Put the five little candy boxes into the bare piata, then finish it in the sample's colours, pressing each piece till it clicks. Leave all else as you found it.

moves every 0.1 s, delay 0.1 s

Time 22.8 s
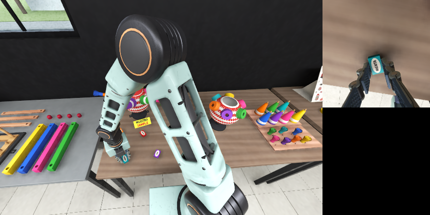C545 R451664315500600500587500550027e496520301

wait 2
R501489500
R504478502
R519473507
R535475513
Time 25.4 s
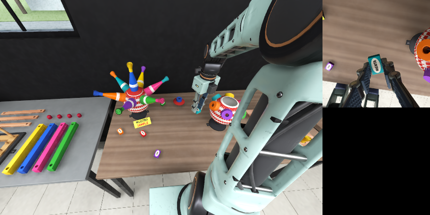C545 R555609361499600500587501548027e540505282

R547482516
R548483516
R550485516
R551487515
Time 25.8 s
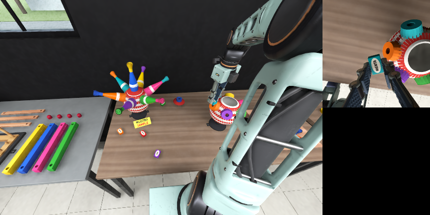C545 R576601368499600500587501549027e547509289

R550490513
R547495512
R533504509e519511512
R520509505
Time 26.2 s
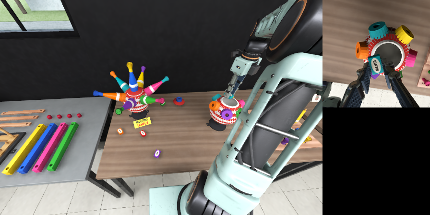C545 R594598373499600500588501548027e556514297

R509507502
R502502501
R500500500500501499500
hold
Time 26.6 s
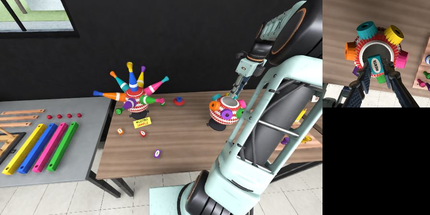C545 R598601374499600500588500548027e558515298

hold
R500511500
R500523501
R500530501
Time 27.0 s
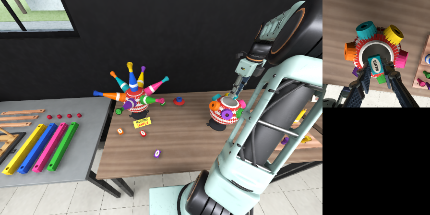C545 R598606374500600500588500548027e558516299

R500531501
R500531500
R500532500
R500530500
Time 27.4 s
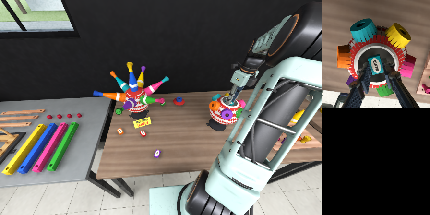C545 R598618374500600500588500548027e560518302

R500530500
R500531500
R500530500
R499525500
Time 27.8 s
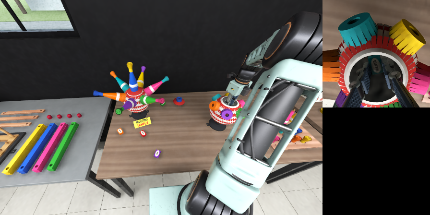C545 R598633374500600500588500548027e563522306

R499520500500500500504
R500512500
hold
hold
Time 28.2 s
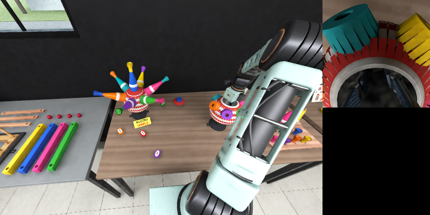C545 R598639374500600500588500548031e564524308

hold
hold
R500488500
R500475500
R500464500
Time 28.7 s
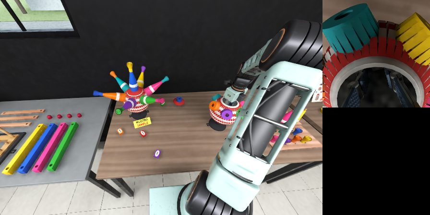C545 R598634374500600500588500548031e563522306

R500458500500501500500
R500455500
R499456500
R493458497499502501500
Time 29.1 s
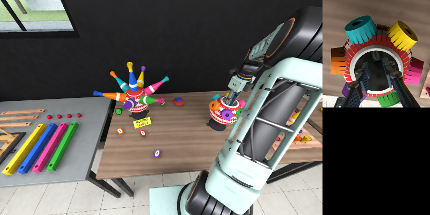C545 R598617374500600500588500547031e559517300

R485463492498505501517
R471476483497508501500
R459490475496511501500
R454501471496512501500
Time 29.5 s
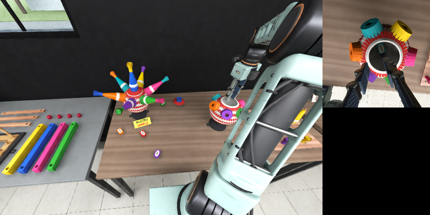C545 R589603368499600497592502539047e551511293

R454507470495512502500
R456512469495511502500
R458516469495511501500
R460519469496511501500
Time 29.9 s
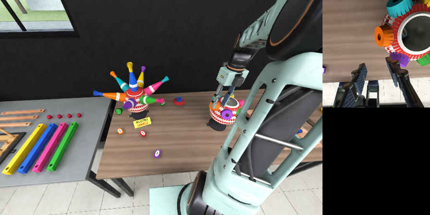C545 R569607355497600491598505521048e542506283

R461522468496511501500
R462524468496510501500
R463527468496510501500
R465529470496510500500
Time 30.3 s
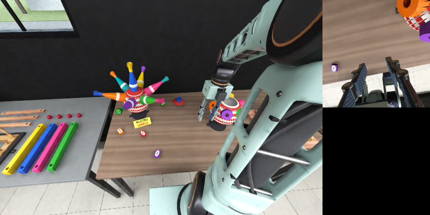C545 R550619339494599486600506503048e537504277

R464531472496509500500
R462530476496509501500
R459530478496510501500
R455528484496510500500
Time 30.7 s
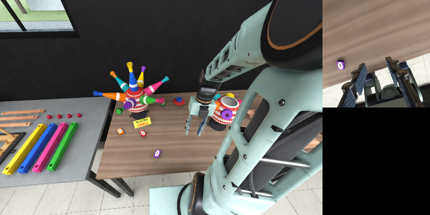C545 R533632328492598481599506488048e535504278

R452525490496509500500
R450522496496509500500
R449521500496510500500
R452520503496510500500e494512534
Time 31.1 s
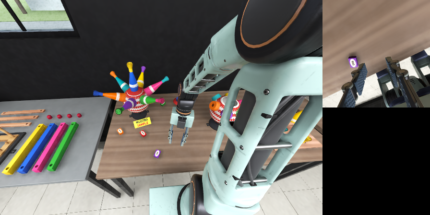C545 R514642326491597477597503476048e532507289

R456521503496509500500e493514534
R469520502497507500500
R482518500498505500500
R493510500
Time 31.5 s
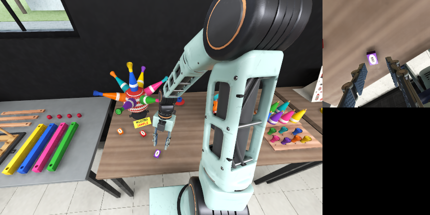C545 R498651326490596472593500464048e529513302

hold
hold
hold
R499507498
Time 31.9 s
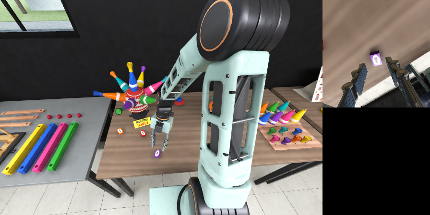C545 R497652326489595472593500463048e528513303

R498514495500501500500
R497518493
R497518493
R497516494
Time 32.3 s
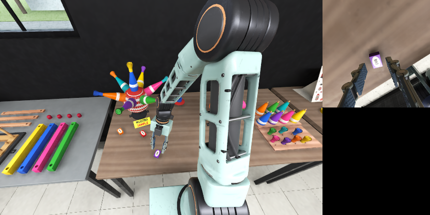C545 R496658324489595472593500462048e527516308

R498512496500500500477
R499507498
R499503499
hold
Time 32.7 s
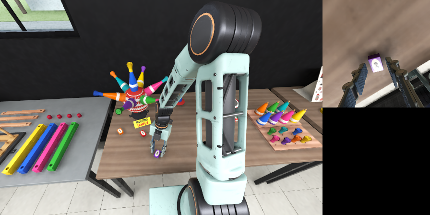C545 R495663323489595472593500462031e526518310

hold
hold
R500500500501500500497
hold
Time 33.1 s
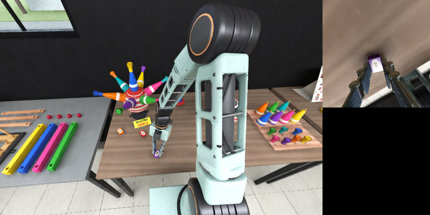C545 R495663323489595472593500462027e526518310

hold
R502490503
R506479507
R518472510
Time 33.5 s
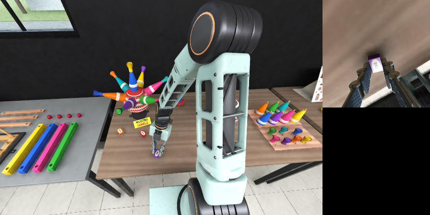C545 R496660323489596473593500462026e527515306

R530470512501500500500
R539469514502500499500
R542470515502500499500
R542471516502500498500
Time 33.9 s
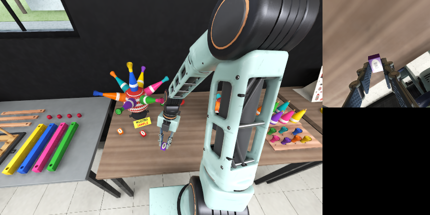C545 R509647329489596476593501462026e533509294

R542470516502500498500
R541470516503499498500
R541469518503499498500
R538469519503500498500
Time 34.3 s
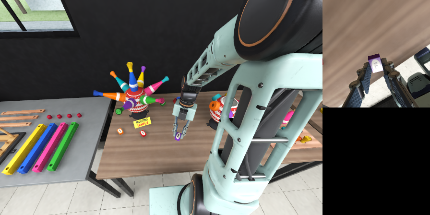C545 R527633336491597480593501463026e536506285

R537468521503500498500
R537468521503500498500
R538468522503500498500
R538471523503500498500
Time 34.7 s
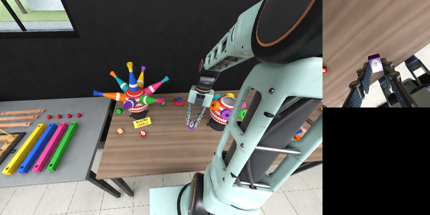C545 R546617346493599485593501462026e538505282

R539473524503500498500
R541476524504500498500
R542478524504500498500
R543480524504500498500
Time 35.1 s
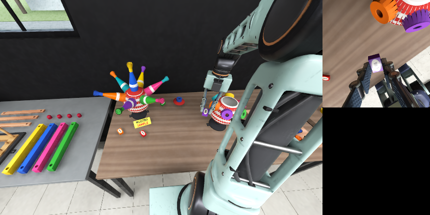C545 R562607355495599490593501462026e542506285

R545483524504500498500
R546486523504500498500
R547488524504500498500
R545494523504500498500e522512518
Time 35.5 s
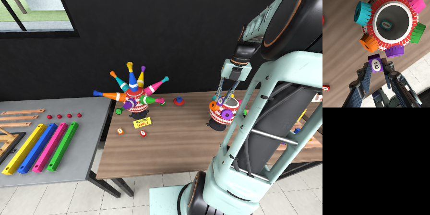C545 R582600366497600495593501462026e549510293

R542499521504500498500
R530506514503500498500
R516510508
R506508504
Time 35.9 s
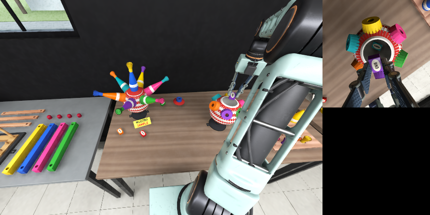C545 R597600373499600499593501462026e556515299

R503503501501500499500
hold
hold
R498510501
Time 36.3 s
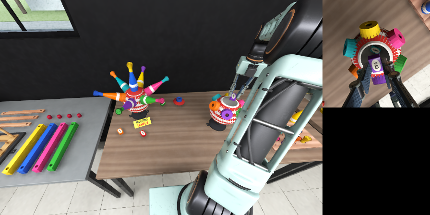C545 R598601374500600500593500462026e556515299

R498520501
R498526500
R499528500
R499529500
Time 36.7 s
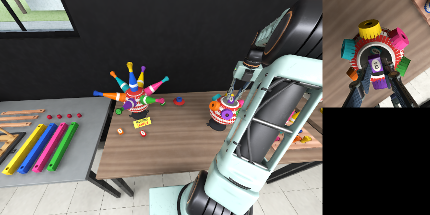C545 R598610374500600500593500462026e557516301

R500528500
R500528500
R500529500
R500528500
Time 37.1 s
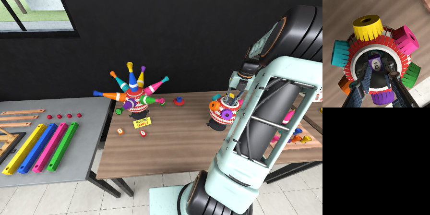C545 R598625374500600500593500463026e559519304

R500528500
R500524500
R500519500500500500504
R500510500
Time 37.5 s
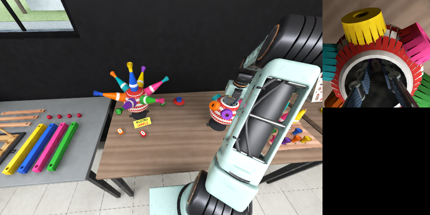C545 R598635374500600500593500463028e561522308

hold
R499500500
hold
R500500500
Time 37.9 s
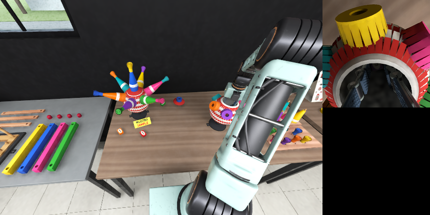C545 R598636374500600500593500463031e561522308

hold
hold
R500489500
R500477500
R500466500
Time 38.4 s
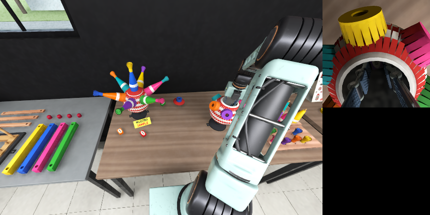C545 R598631374500600500593500462031e560521306

R500461500500499500500
R500458500
R500456500
R497456501500499500500
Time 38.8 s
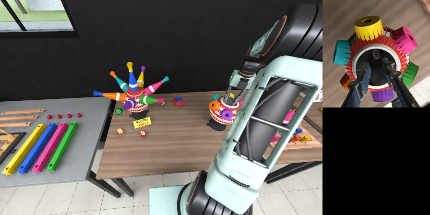C545 R598613374500600500593500463031e557516301

R491457502500497501517
R476465504500495501500
R461476505500494501500
R452491503501493500500
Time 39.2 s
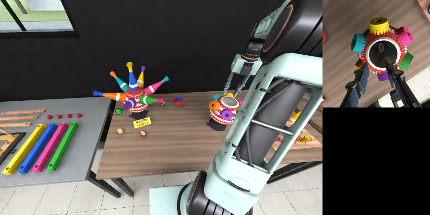C545 R588598375499600501595501469048e551513297

R448503500501491501500
R448511495501490501500
R451515492501491501500
R453518488501491501500
